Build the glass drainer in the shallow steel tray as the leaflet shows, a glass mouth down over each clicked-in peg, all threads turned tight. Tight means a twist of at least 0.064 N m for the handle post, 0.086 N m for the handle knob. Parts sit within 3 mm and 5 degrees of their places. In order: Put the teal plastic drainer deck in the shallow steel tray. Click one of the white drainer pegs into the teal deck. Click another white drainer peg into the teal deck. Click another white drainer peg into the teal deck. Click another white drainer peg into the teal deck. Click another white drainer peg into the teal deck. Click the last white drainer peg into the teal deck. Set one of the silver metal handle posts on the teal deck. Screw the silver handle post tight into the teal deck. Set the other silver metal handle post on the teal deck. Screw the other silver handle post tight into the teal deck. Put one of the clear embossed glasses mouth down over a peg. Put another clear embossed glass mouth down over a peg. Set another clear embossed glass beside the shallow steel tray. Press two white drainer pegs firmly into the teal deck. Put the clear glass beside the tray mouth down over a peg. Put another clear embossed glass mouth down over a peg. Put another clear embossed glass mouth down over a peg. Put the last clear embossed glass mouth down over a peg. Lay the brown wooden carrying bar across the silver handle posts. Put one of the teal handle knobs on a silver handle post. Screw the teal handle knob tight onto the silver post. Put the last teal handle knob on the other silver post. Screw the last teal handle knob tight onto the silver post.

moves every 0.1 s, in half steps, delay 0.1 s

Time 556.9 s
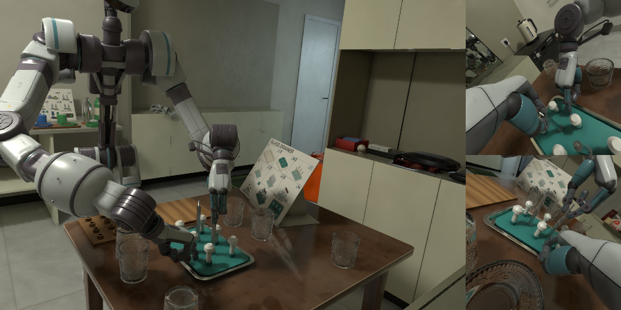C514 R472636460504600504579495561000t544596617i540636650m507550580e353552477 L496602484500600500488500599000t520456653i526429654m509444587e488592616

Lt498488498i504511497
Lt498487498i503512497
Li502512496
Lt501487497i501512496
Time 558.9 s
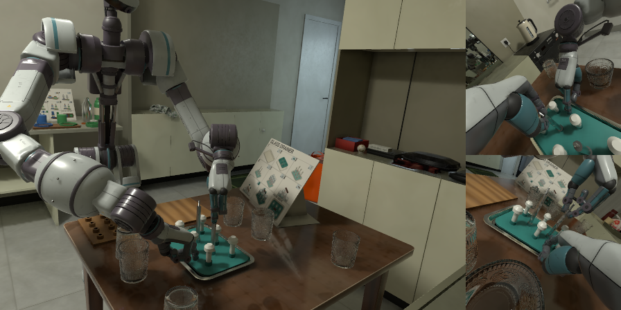C514 R472636460503600504579495561000t544596617i540637649m507550580e353552477 L496602484500600500488500599000t519456653i527429654m509444587e488592616

Lt498487498i503511497
Ri497490503 Li503512497
Ri497489503 Lt500487498i502512497
R497522499
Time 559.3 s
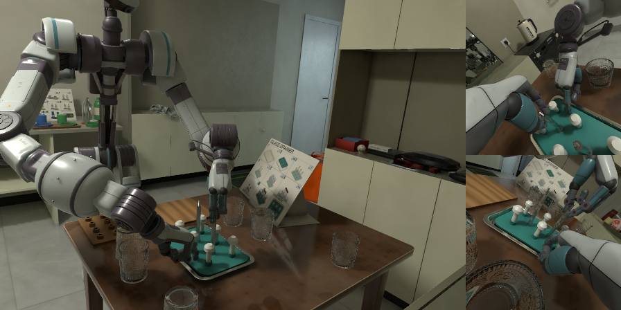C514 R472636460503600504579495561000t544596617i540636648m507550580e353552477 L496602484500600500488500599000t514452653i533432655m509444587e488592616

Ri497489504 Lt496498499i503502499
Ri498490504 Lt494501499i504499499
Lt495503499i503498499
Ri498489504 L501504497t501506500i499495500
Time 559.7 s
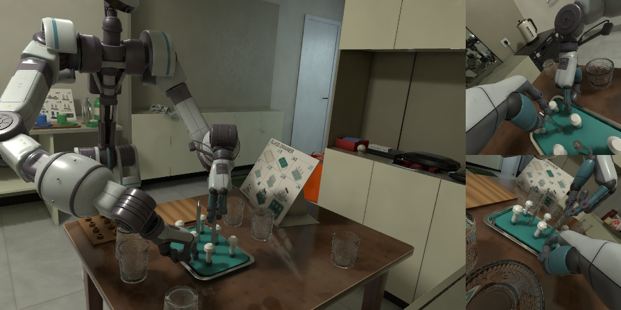C514 R472636460504600504579495561000t544596617i540637649m507550580e353552477 L496602484500600500488500599000t508452652i537432654m509444587e488592616

Lt508508500i492493500
Ri498488505 Lt513508500i488493500
Lt512504500i490497500
Ri498489504 Lt507498499i495502499
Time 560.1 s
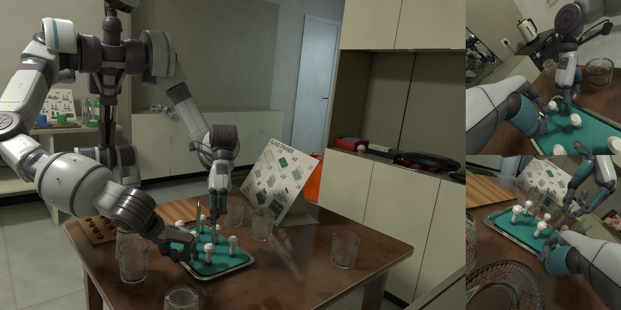C514 R472636460504600504579495561000t544596617i540636650m507550580e353552477 L496603484500600500488500599005t520460652i526424654m509444587e488592616

Lt503491499i499509499
Lt501488498i501512498
Lt499489498i502511498
hold
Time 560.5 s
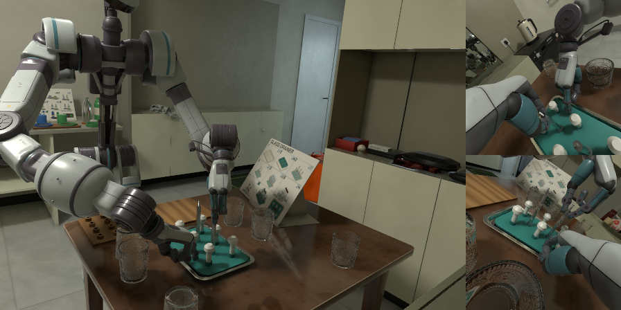C514 R472636460504600504579495561000t544596617i540636650m507550580e353552477 L496602484500600500488500599000t522456653i524429654m509444587e488592616

Lt498490497
Ri497490504 Lt498489497i503510496
Lt498488497i504511496
Lt498487498i504511497
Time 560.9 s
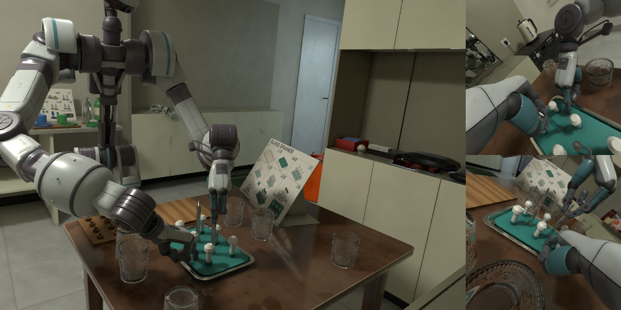C514 R472636460504600504579495561000t544596617i540636650m507550580e352552477 L496602484500600500488500599000t518456653i527430654m509444587e488592616

Ri498491503 Lt499487498i504512497
Ri498490503 Lt499487498
Li501512496
Ri498491503 Lt496497499i502502499
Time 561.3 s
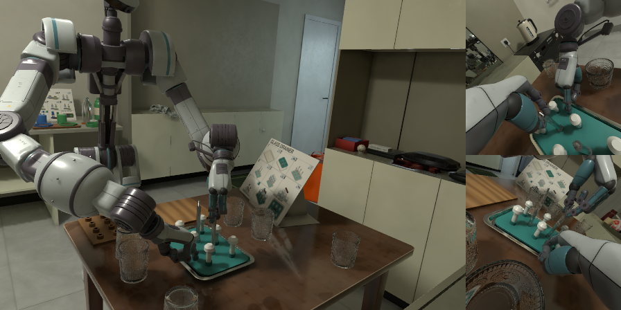C514 R472636460504600504579495561000t544596617i540636650m507550580e352552477 L496602484500600500488500599000t513452653i533433655m509444587e488592616

Ri498490503 Lt495500500i504500500
Lt495502500i504499500
Lt500505500i501496500
Ri498490503 Lt506507500i495493500
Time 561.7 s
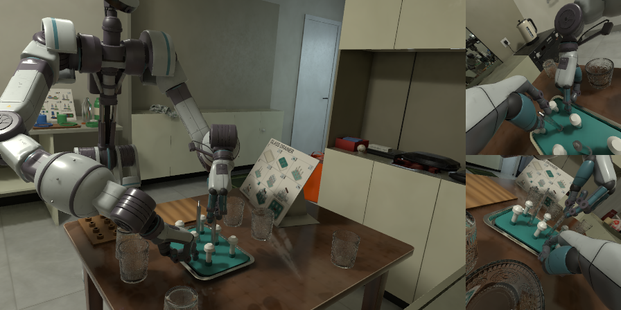C514 R472636460504600504579495561000t544596617i540636650m507550580e352553477 L496603484500600500488500599000t508453653i537432654m509444587e488592616

Lt511508500i489492500
Lt512506500i488494500
Lt509501499i493500499
Lt505494499i498507499
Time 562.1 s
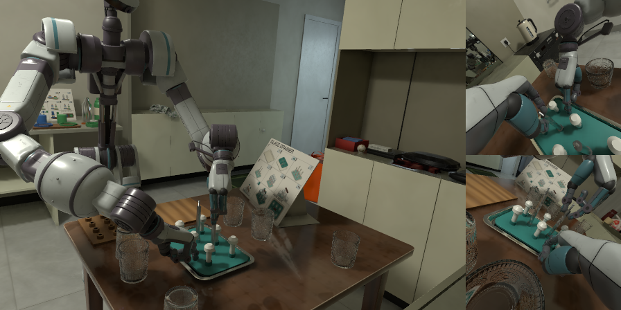C514 R472636460504600504579495561000t544596617i540636649m507550580e352552477 L496603484500600500488500599005t521460653i524424654m509444587e488592616

Lt502489498i501512498
Lt499489498i501512498
hold
Lt498490497i502510497
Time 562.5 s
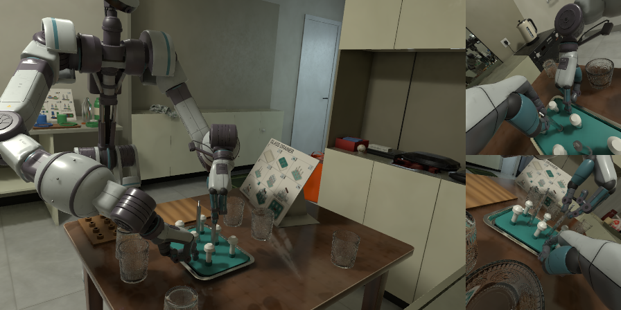C514 R472636460504600504579495561000t544596617i540636649m507550580e353552477 L496602484500600500488500599000t521457653i524429655m509444587e488592616

Lt498489497i503510496
Lt498488497i504510496
Lt498487498i504511497
Ri498489504 Lt499487498i504511497
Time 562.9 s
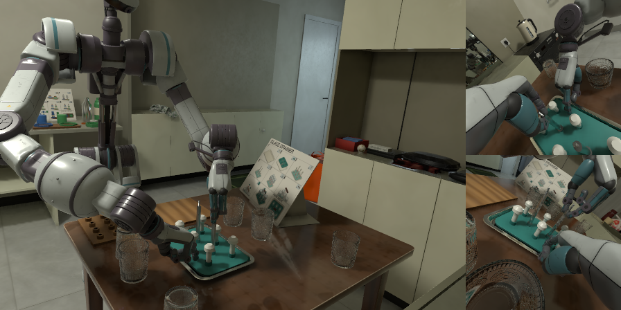C514 R472636460504600504579495561000t544596617i540636649m507550580e353552477 L496602484500600500488500599000t517455653i528430654m509444587e488592616

Lt499487498i503512497
Lt500487497
Lt496497499i502503499
Lt495499499i503501499
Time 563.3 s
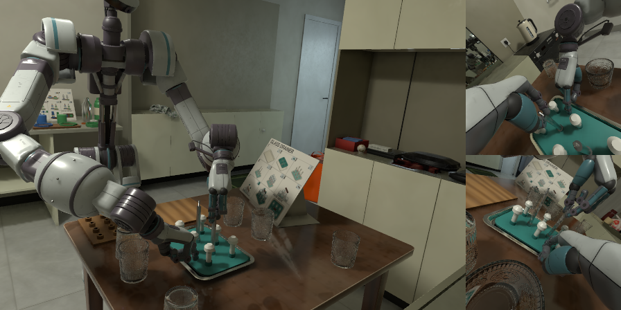C514 R472636460504600504579495561000t544596617i540636650m507550580e353552477 L496602484500600500488500599000t512452653i533432655m509444587e488592616

Lt495501500i505499500
Lt498503500i503498500
Lt503506500i498495500
Lt509508500i491493500
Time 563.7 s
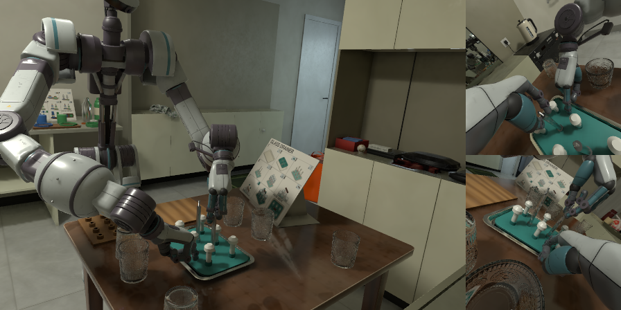C514 R472636460504600504579495561000t544596617i540636650m507550580e352552477 L496603484500600500488500599000t509454653i536430654m509444587e488592616

Lt513507500i488493500
Lt511503500i491497500
Lt506497499i495504499
Lt503490498i500510498
